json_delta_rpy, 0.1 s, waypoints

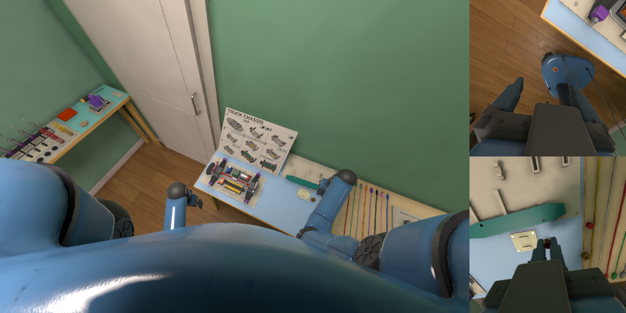R 395 -432 886, 0 0 -100, -34 -94 0, 14. L 255 250 904, 0 0 -100, 0 -100 0, 94. Base. Camera 96 7 1727, 49 5 -87, 11 -99 0

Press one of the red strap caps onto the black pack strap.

{"right": {"position": {"x": 18.2, "y": 75.5, "z": 12.8}, "rotation": {"roll": 0.1, "pitch": 0.0, "yaw": 0.9}, "grip": 0.00}, "left": {"position": {"x": 0.0, "y": -0.3, "z": 0.0}}, "base": {"forward": 0.1, "left": 0.8, "turn_left": 0.0}}
